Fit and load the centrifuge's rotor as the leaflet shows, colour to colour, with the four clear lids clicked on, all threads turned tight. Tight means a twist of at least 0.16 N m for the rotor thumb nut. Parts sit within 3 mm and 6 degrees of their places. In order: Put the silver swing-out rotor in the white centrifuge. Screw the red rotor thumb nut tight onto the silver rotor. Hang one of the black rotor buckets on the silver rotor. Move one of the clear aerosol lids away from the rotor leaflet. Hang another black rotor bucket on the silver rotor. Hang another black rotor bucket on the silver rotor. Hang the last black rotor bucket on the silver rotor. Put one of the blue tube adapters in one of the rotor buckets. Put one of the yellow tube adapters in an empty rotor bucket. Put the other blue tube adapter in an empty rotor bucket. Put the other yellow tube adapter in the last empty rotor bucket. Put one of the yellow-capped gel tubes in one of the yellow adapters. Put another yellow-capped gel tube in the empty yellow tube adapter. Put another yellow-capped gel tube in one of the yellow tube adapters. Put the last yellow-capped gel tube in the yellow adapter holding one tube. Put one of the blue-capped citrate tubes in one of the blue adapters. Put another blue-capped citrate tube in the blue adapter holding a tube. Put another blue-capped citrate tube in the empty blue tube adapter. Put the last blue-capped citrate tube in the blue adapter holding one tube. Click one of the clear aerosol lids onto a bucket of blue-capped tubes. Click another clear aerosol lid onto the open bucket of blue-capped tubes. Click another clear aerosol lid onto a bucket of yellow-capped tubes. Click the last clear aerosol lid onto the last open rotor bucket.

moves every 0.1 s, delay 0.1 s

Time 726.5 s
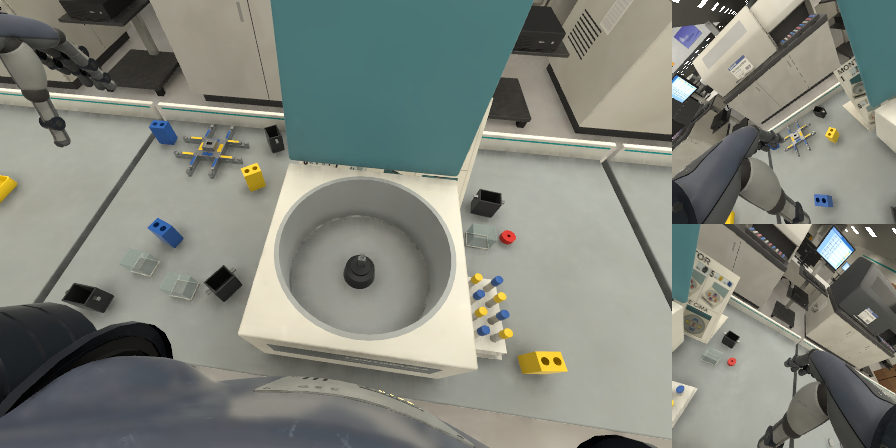C559 R620577291500600500535500594096t515488623i521606624m504606625r487607622l472604602e633559196 L414563334500600500494500400096t515512623i521394624m504394625r487393622l472396602e364554258

R500488500e499486499 L500488500e500486499
R500493500e499489497 L500494500e500489497
hold
hold
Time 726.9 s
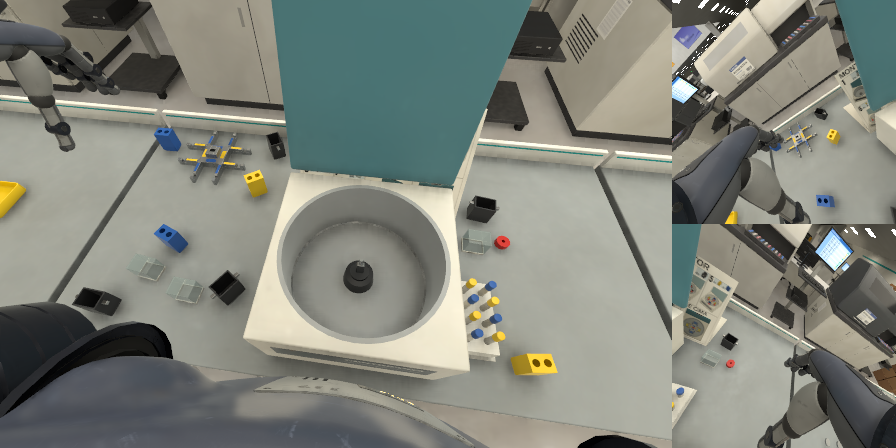C559 R620579291500600500535500594096t515488623i521606624m504606625r487607622l472604602e633559196 L414565334500600500494500400096t515512623i521394624m504394625r487393622l472396602e364554257

hold
hold
L500499500
B499500498
